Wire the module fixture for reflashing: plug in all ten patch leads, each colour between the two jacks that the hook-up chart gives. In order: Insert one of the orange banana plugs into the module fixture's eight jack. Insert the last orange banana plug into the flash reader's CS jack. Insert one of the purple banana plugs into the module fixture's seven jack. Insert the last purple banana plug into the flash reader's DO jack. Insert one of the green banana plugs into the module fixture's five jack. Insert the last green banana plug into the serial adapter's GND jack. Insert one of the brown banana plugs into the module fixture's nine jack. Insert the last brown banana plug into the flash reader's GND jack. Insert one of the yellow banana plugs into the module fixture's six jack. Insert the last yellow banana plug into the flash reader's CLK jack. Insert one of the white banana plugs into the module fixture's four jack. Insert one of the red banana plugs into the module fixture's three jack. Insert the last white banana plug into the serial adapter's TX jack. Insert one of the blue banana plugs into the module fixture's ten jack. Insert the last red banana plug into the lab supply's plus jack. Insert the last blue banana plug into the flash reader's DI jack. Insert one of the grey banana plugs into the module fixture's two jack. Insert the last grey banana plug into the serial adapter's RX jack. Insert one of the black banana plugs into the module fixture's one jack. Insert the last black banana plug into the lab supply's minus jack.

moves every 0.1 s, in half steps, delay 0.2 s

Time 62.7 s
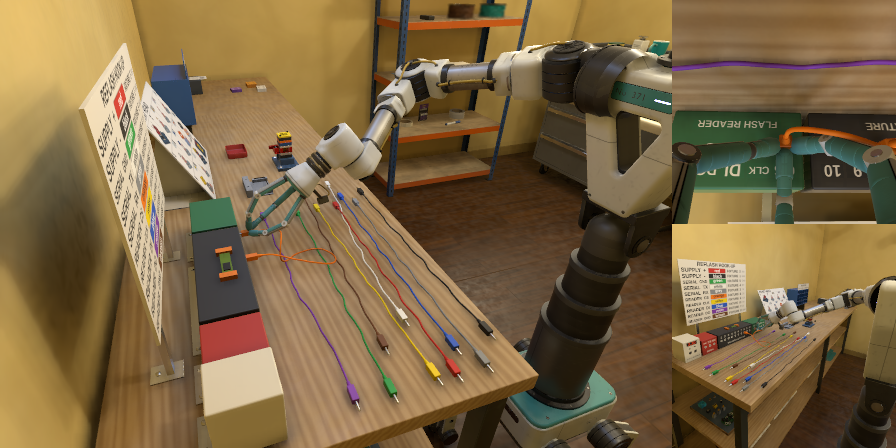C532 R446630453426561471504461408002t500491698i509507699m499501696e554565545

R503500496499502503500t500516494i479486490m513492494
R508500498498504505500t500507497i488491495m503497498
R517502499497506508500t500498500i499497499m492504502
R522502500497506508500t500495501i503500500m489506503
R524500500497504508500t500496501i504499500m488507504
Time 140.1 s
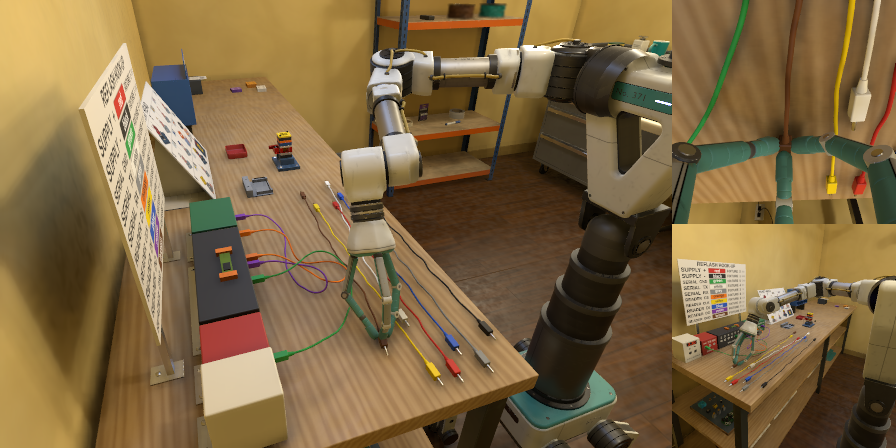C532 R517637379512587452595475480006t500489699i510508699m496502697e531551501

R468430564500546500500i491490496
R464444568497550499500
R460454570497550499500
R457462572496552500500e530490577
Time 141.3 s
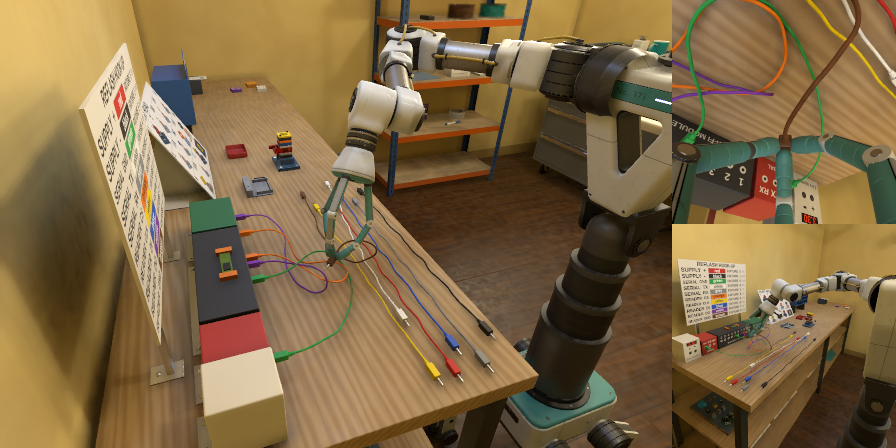C532 R494616411474584452556473422004t500490699i510507699m497502697e542542532

R444508564491550509500
R442514561492550511500e516526524
R441516557492550511500
R438524552493550512500
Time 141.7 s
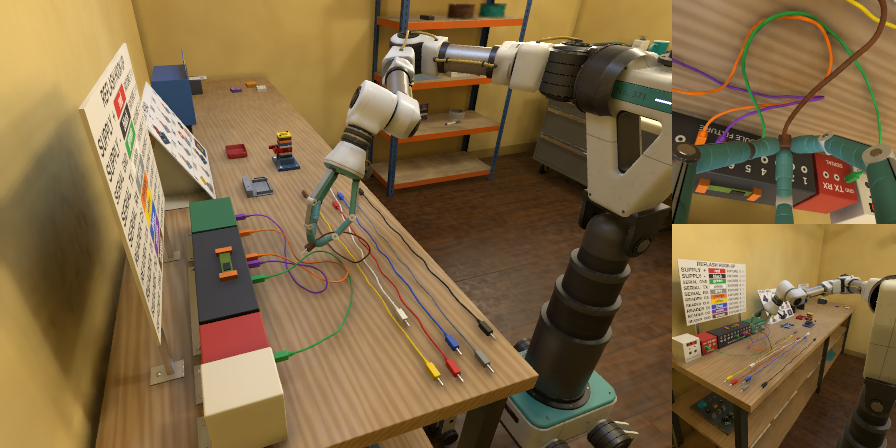C532 R484616422459581458533471410004t500489699i510507699m497502697e546547538

R433528545493548512500
R423542539493542512500m503500499
R414552530494534512500
R423554519497522508500
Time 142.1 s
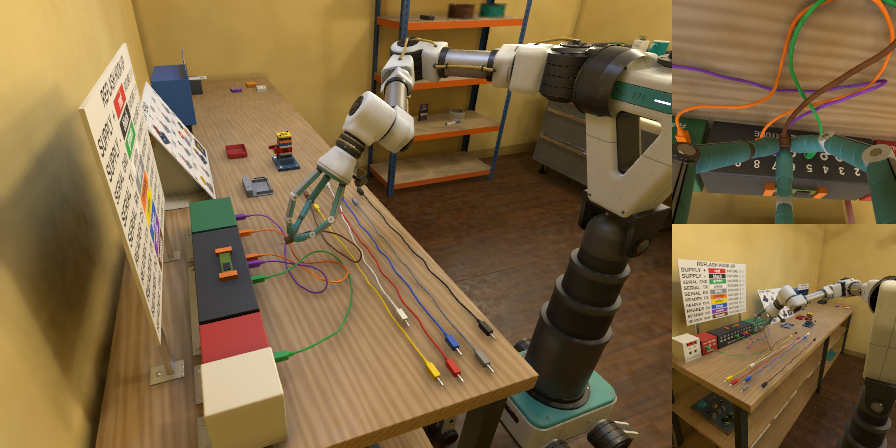C532 R473620432444577469509468406004t500489699i510506699m497502697e547551539

R439548507
R464530499t500510497i489487494m503499499
Rt500508497i490488494m501500499
hold
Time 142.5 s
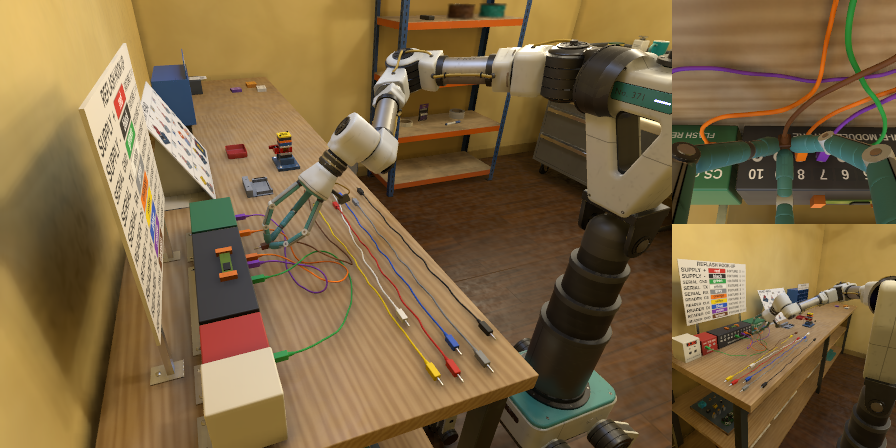C532 R459628437436573476496466406004t500489699i510506699m498502697e545557535

Rm501500500
hold
hold
R499496498498500505500
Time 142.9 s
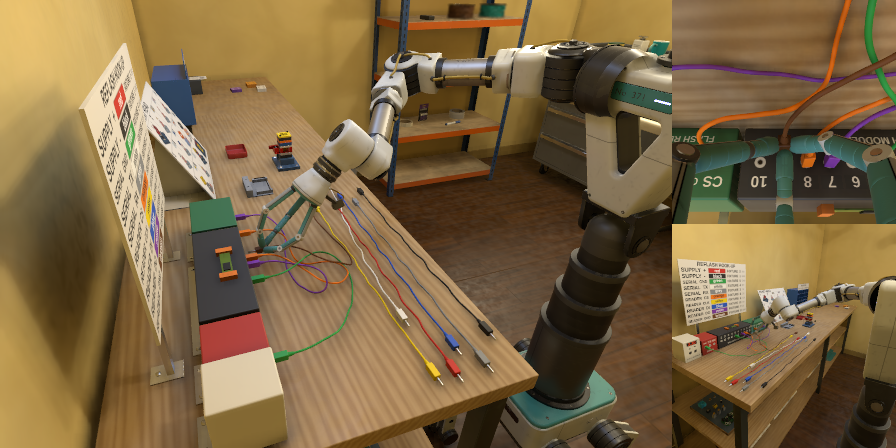C532 R457630437436573476496466406004t500489699i510506699m497502697e544558533

R496496497496500511500e505508506
R494496496496500511500
R494496496497500508500
R494496496498500505500
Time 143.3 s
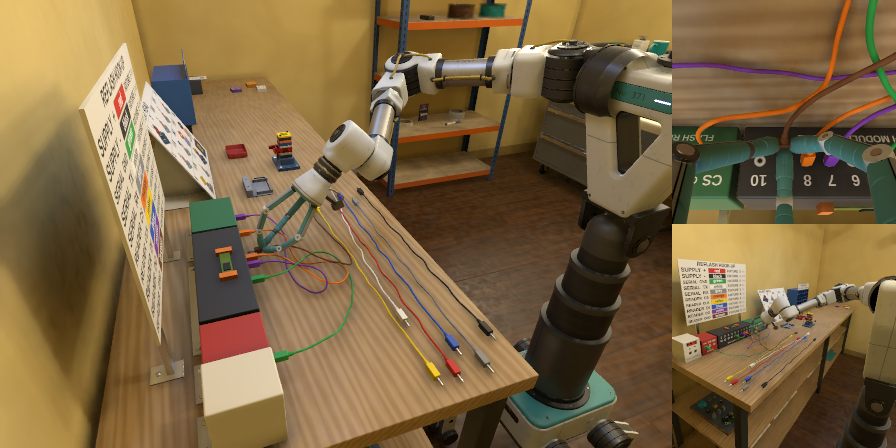C532 R456630436434571476497465406004t500489699i510506699m497502697e544559534

R493496494
R493496494
R493496494
R496496495
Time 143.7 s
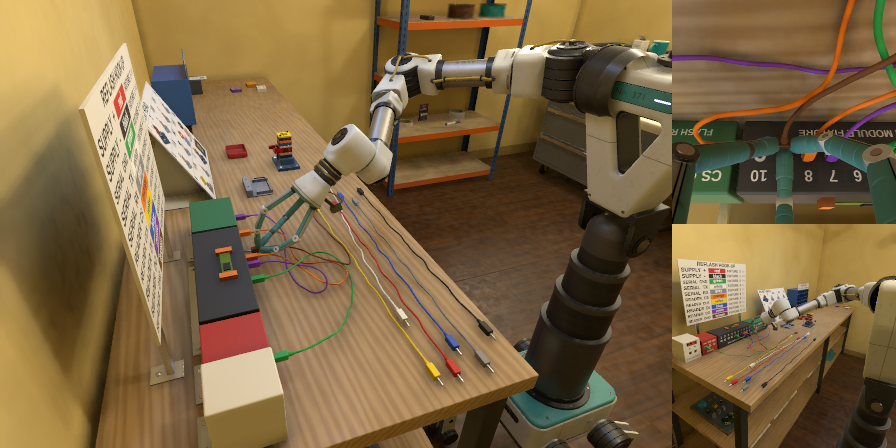C532 R455630436432569475498464407004t500489699i510506699m497502697e544560534

Rt501510497m500499500
hold
hold
hold
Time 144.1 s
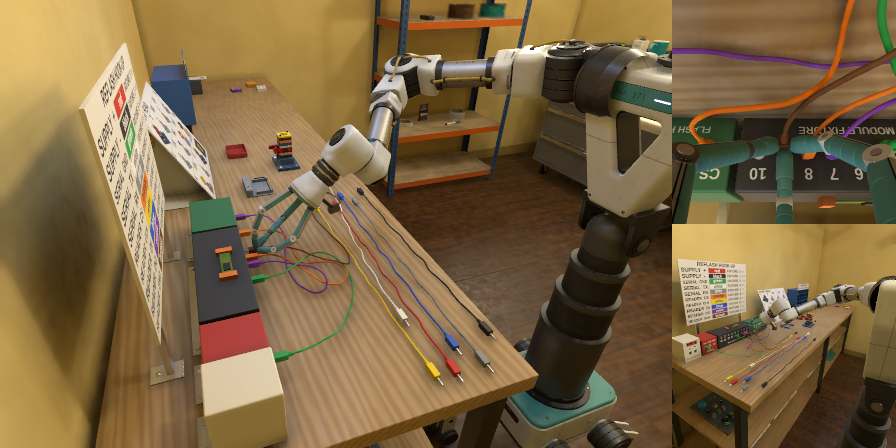C532 R454630435432568475498464407004t500489699i510506699m497502697e544560533

R500498500499500503500t501513496i486486493m505496498
R499498498t501514495i485485492m506496497
R496500497500500504500t501515495i484484492m508495497
R491498495t501517494i482483490m510494496
R488500494t501519493i479482489m512493495
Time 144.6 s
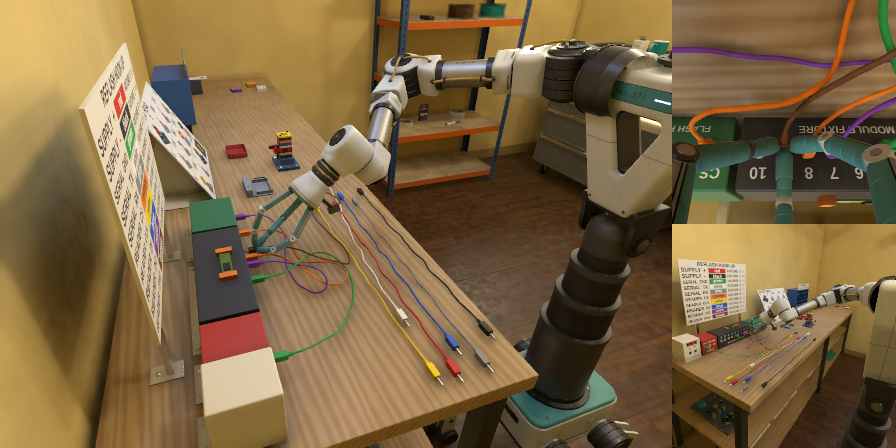C532 R454630435431568474498463407004t500489699i510506699m498502697e544560533

R486498493t501520492i478481488m512492494
R488500494t501520493
Rt501520493m511493495
Rt501519493i478482488
